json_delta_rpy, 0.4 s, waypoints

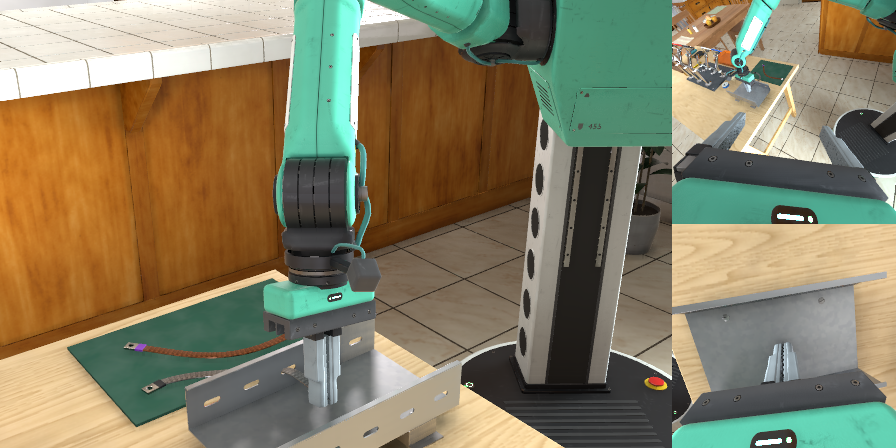R 711 -523 45, 23 2 -97, 61 -78 13, 2. L 595 -4 402, -20 -78 -59, -82 46 -34, 110. Camera 1400 -510 526, -92 0 -39, 0 100 0

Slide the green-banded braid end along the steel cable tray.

{"right": {"position": {"x": 16.4, "y": 17.9, "z": -5.5}, "rotation": {"roll": -1.4, "pitch": -10.4, "yaw": -0.4}, "grip": 0.00}, "left": {"position": {"x": 0.1, "y": 0.1, "z": 0.0}, "rotation": {"roll": 0.0, "pitch": -0.1, "yaw": 0.0}}}
